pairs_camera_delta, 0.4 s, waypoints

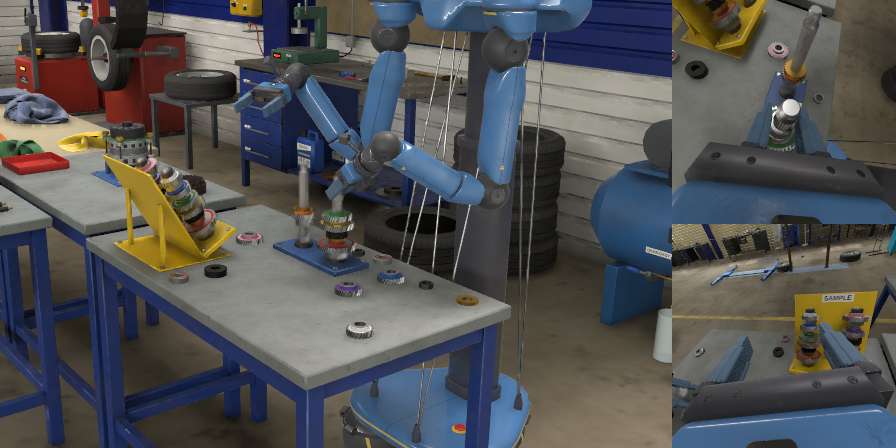R -234 -320 2439, -54 52 -66, -82 -18 54, 94. L 3 -85 2319, -54 48 70, 70 -21 68, 34. Base. Camera 815, 1 -95 -30

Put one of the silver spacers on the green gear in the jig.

R: position x=+0 y=+0 z=+0 | L: position x=+0 y=+27 z=+9 rotation rx=-0.1 ry=-0.2 rz=+0.0 grip=+12 | base forward=+0 left=+0 turn_left=+0.0
